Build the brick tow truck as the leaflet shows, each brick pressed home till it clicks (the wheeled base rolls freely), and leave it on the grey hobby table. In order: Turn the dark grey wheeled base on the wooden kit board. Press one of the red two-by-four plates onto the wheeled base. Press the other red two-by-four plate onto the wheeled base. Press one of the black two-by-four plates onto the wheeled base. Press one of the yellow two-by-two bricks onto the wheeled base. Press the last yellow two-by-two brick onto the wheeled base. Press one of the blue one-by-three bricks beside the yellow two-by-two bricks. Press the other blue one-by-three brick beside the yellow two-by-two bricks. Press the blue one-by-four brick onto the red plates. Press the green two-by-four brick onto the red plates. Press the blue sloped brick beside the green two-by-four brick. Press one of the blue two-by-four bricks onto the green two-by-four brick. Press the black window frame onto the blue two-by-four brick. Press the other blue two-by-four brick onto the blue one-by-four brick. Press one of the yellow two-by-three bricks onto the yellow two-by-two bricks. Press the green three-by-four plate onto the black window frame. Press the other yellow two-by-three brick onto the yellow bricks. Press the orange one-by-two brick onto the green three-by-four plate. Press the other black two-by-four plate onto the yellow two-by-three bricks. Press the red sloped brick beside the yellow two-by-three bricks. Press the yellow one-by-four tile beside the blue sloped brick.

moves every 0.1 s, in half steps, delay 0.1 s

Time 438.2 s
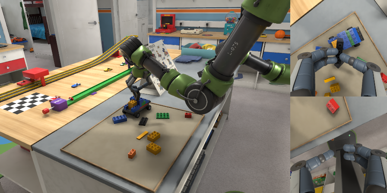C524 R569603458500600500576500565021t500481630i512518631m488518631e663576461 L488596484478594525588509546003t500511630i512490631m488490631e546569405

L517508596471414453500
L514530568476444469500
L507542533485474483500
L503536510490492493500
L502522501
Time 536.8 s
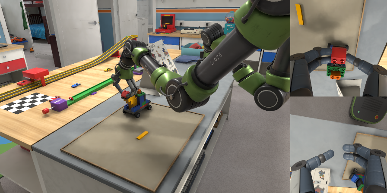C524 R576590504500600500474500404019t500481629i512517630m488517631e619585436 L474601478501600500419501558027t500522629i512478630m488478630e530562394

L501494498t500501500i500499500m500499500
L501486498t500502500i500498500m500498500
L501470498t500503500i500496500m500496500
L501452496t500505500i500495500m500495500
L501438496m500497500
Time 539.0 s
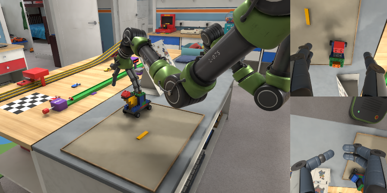C524 R576590504500600500474500404019t500481629i512517630m488517631e619585436 L475589478501600500419501558126t500575646i512427647m488426647e529560396

L494508485525466484500i500511500m500512500
L491512478539446469500t500490499i500510499m500511499
L491516476548432456500t500492500i500505500m500505500
L488516476551424443500t500492501i500506501m500506501
L490516477551422433500t500498500i500503500m500503500
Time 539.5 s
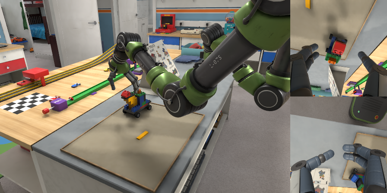C524 R576590504500600500474500404019t500481629i512517630m488517631e619585436 L474591476515596523405507532100t500559646i512441647m488442647e528564391

L490514480547426425500t500498500i500504500m500503500
L490514480543430420500t500491500i500506500m500506500
L489516482538436413500t500476499i500516500m500517500
L490518480536442407500t500497500i500503500m500503500
L491518483532450401500t500509499i500495499m500495499
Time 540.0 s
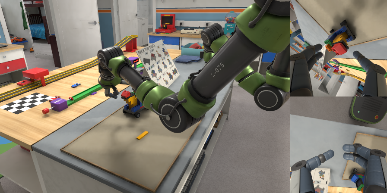C524 R576590504500600500474500404019t500481629i512517630m488517631e619585436 L472594473538567564416554493071t500542646i512454647m488454647e524569379

L491518483530458397500
L492522484528466393500
L492524484527474395500i500498500m500498500
L494524485522484411500
L494522488517492435500
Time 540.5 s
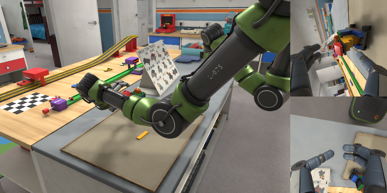C524 R576590504500600500474500404019t500481629i512517630m488517631e619585436 L471598471549518585476597493092t500555645i512446646m488446646e518568373

L499518492509496462500
L501516496
hold
L503504500
hold
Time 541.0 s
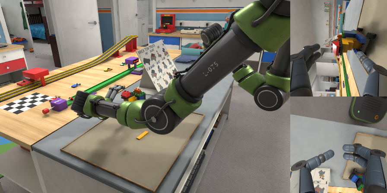C524 R576590504500600500474500404019t500481629i512517630m488517631e619585436 L470601470549502587499600498092t500555645i512446647m488446646e513565373

L501500498
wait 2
L510500513502502501500t500491500i500508500m500509500
L520502530t500487500i500512500m500512500
L527502541t500487500i500512500m500512500
L525502539t500488500i500512500m500512500
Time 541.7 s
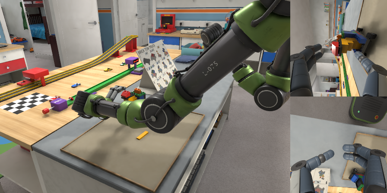C524 R576590503500600500474500404019t500481629i512517630m488517631e619585436 L471602471550502587499600499078t500548645i512452647m488453646e512565375

L518500529t500488500i500512500m500512500
L512498517t500488500i500512500m500512500
Lt500490500i500512500m500511500
Lt500498500i500501500m500501500
Lt500495498i500502499m500503499
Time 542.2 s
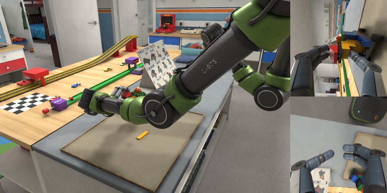C524 R576590504500600500474500404019t500481629i512517630m488517631e619585436 L474602477550502586499600499048t500533646i512468647m488468647e513564377

Lt500492498i500504499m500505499
Lt500492498i500505499m500505499
L501498498t500491499i500507499m500507499
hold
Lm500508499
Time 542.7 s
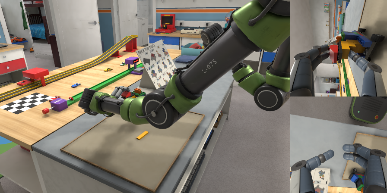C524 R576590504500600500474500404019t500481629i512517630m488517631e619585436 L474602477550502586499600499048t500532645i512467647m488468647e513564377

Lt500491498
hold
hold
hold
hold
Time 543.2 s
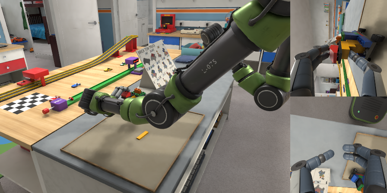C524 R576590504500600500474500404019t500481629i512517630m488517631e619585436 L474602477550502586499600499046t500532645i512468647m488468647e513564377

L503496500
hold
hold
hold
hold
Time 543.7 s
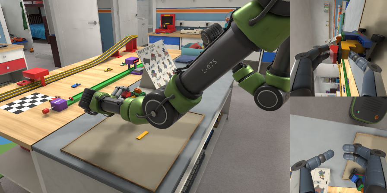C524 R576590504500600500474500404019t500481629i512517630m488517631e619585436 L475602478550502586498600499046t500531645i512468647m488468647e513564378

L501498498501500498500t500486496i500511497m500512497
L501496498t500477493i500518495m500519495
Lt500476493i500519495m500520495
L501496498501500498500t500476492i500519495
Li500519495m500520494
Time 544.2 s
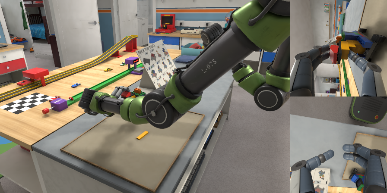C524 R576590504500600500474500404019t500481629i512517630m488517631e619585436 L475602478550501586499600499043t500530644i512469646m488469646e513564378

hold
Lt500477493i500519495m500520495
hold
hold
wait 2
R482506481502494501500 Lt500480494i500516496m500517496
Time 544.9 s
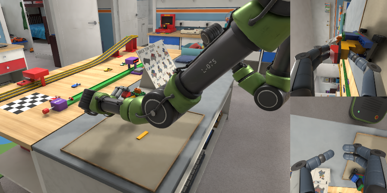C524 R576590504500600500474500404019t500481629i512517630m488517631e619585436 L475602478550501586500600499042t500529644i512470646m488470646e513563378

R456514462502488501500 L502500497t500492498i500507499m500507499
R427524437503478502500 Lt500501500i500499500m500499500
R407528424502470504500 Lt500502500i500498500m500498500
R395534413504462505500 L500500497t500502500i500497500m500497500
R391536409505456506500 L498498496t500503500i500496500m500496500
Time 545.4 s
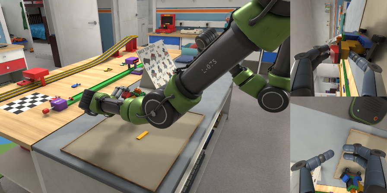C524 R564594494499600501486501401019t500481629i512517630m488517631e621585433 L475602477550501586500600499047t500532645i512468646m488468646e513564378

R390536406505450506500 L494498485t500511500i500490500m500490500
R390536406507446508500 L486498472t500514500i500490500m500490500
R390536406508444506500 L476498452t500510500
R389536405508444506500 L466498436498500499500t500504500m500496500
R387536407508442506500 L466498429484500485500
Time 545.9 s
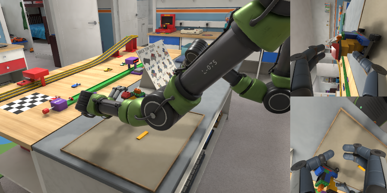C524 R541602476495600505521506402019t500481629i512517630m488517631e622585432 L472602473550501587500600499071t500545645i512457646m488457646e513564376

R387536407508442506500 L470498424463496469500
R389536408509442504500 L473496419442488448500t500500501
R389536408511444506500 L472494411427474434500
R389536408511448506500 L473496404428456426500
R389536408509450504500 L474498402438436423500
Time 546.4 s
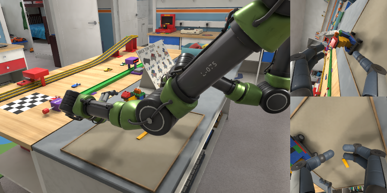C524 R518609458490599509556513419019t500481629i512517630m488517631e617585432 L465602457545515588529591470072t500546646i512457646m488456646e509564371

R389538408508456503500 L480500407455422420500
R394538412509460502500 L483500417468414420500
R412538428506470502500 L486498432471416415500
R434536448503480502500 L490498444469422411500
R462530471 L491496458463430407500
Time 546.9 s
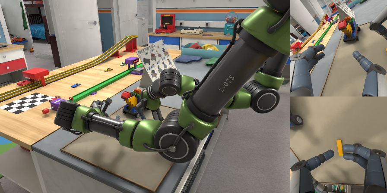C524 R497617441486598512577518438019t500481629i512517630m488517631e604583430 L459602440506529596586548480072t500546646i512457646m488456646e520574358

R482522487500496503500 L494496465455434403500
R495514496 L493494470450438404500
L493494472446438406500
L493494472443436409500
L492494474441432412500
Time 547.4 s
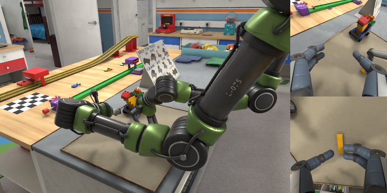C524 R494621438485598512578519441019t500481629i512517630m488517631e601582429 L457602433493560579597485520072t500546646i512457646m488456646e524577354

L492496471440428417500
L490494470441422422500
L490496467439416431500
L489494464440408440500
L487496460440402450500
